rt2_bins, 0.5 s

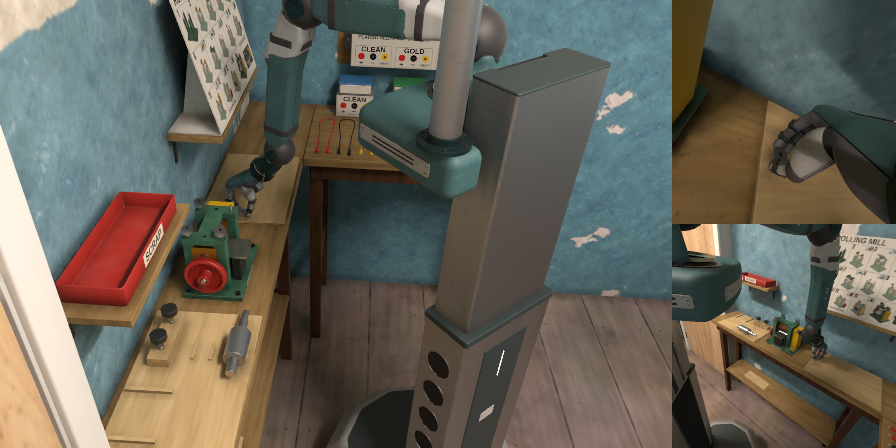R 533 244 25, 0 0 -100, 90 43 0, 16, tips 14 31 124, 23 61 125, 5 63 125. Base. Camera -622 808 890, 65 -49 -58, -59 -81 2

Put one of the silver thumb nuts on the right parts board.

0 128 128 128 128 128 128 187 127 108 133 130 140 130 128 140 131 128 128 128
